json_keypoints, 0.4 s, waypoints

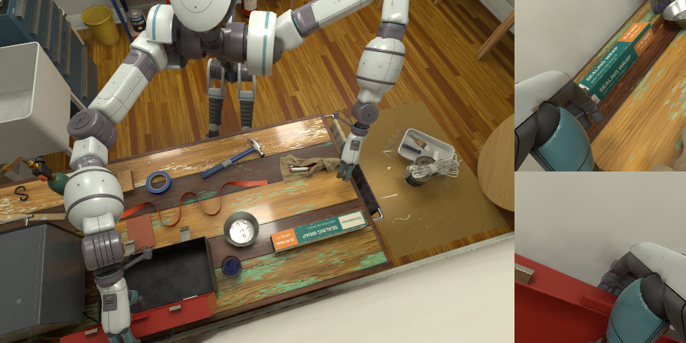R 1094 -72 307, 26 10 -96, 95 16 28, 73, tips 21 11 153, 30 104 155, 6 105 154. L 437 571 133, 3 0 -100, -100 8 -3, 75, tips 21 -10 153, 30 -106 155, 6 -106 155. Base. Camera 1023 260 1192, -44 -4 -90, -10 100 0
{"right": {"points": [1062.3, -84.1, 421.8, 1049.8, -79.5, 293.7, 1138.2, -65.0, 319.6], "thumb": [21.1, 11.1, 153.1], "index": [29.9, 104.5, 154.6], "middle": [6.0, 105.0, 154.1]}, "left": {"points": [433.6, 571.4, 252.9, 389.9, 575.4, 131.5, 484.7, 567.5, 134.4], "thumb": [21.5, -10.2, 152.9], "index": [29.7, -105.6, 154.9], "middle": [5.6, -105.9, 154.6]}, "base": [0.0, 0.0, 0.000]}

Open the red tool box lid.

{"right": {"points": [1064.4, -82.9, 419.9, 1052.5, -78.2, 291.9, 1140.4, -64.0, 317.8], "thumb": [21.1, 12.2, 152.9], "index": [29.8, 105.0, 154.6], "middle": [6.0, 101.9, 154.0]}, "left": {"points": [433.0, 571.5, 252.2, 389.6, 575.4, 130.8, 483.9, 567.5, 133.7], "thumb": [21.5, -9.9, 152.9], "index": [29.9, -105.5, 155.2], "middle": [5.6, -105.4, 154.8]}, "base": [-0.1, 0.1, 0.000]}
